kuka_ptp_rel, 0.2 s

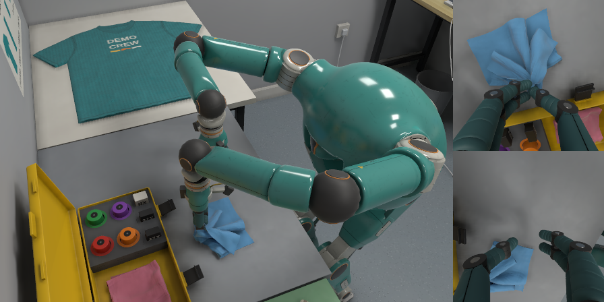R joints 123 66 -73 118 -78 91 71, 447 -118 853, 1 0 -100, -99 -16 -1, 34, tips 0 -26 145, 12 25 147, -12 25 147. L joints 141 43 -99 83 -66 79 128, 553 21 850, 0 0 -100, 44 90 0, 0, tips 0 9 146, 12 -2 146, -12 -4 148. Torso joints 309. Base. Camera 789 584 1689, -35 -63 -70, -88 48 0

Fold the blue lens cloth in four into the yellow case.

R: PTP_REL {A1 -0.03, A2 0.02, A3 0.01, A4 -0.03, A5 -0.01, A6 -0.01, A7 -0.05}
R: GRIP(34.1)
L: PTP_REL {A1 -1.34, A2 -1.53, A3 -0.04, A4 -3.69, A5 -0.26, A6 0.29, A7 -3.06}
